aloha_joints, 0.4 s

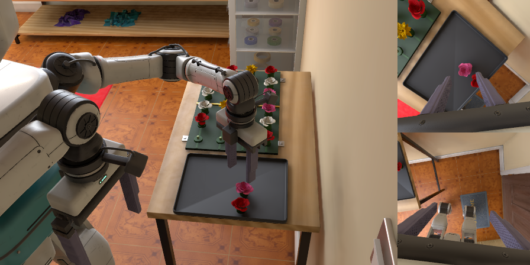R joints 118 19 -87 99 -62 97 -98, 371 -33 301, 0 0 -100, 0 -100 0, 128. L joints 50 61 -41 103 74 -106 96, 441 371 98, 0 0 -100, 90 -43 -1, 60. Torso joints 309. Base. Camera 730 -325 889, -38 65 -66, 89 44 -7
[0.878, 1.062, -0.723, 1.790, 1.298, -1.851, 1.676, 0.47, 2.056, 0.336, -1.524, 1.734, -1.082, 1.692, -1.703, 1.00, 0.309, 0.000, 0.000, 0.000]

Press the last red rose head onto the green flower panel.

[0.963, 0.945, -0.870, 1.757, 1.266, -1.807, 1.830, 0.47, 2.057, 0.336, -1.523, 1.731, -1.080, 1.694, -1.704, 1.00, 0.308, 0.000, 0.000, 0.000]
